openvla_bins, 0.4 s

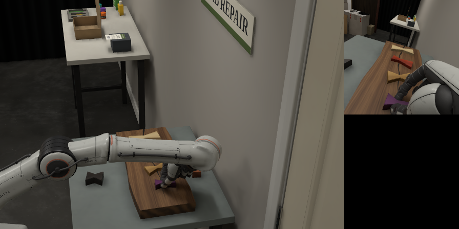R -19 233 1656, -34 78 52, -4 -56 82, 0, tips 30 62 175, 31 90 177, 8 57 91, -14 54 83, -30 53 77. Base. Camera 1090, 1 -86 -50

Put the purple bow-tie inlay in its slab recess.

128 128 128 128 128 128 9 137 97 134 129 151 133 128 128 128 128 128 128 128 128 128 128 128 128
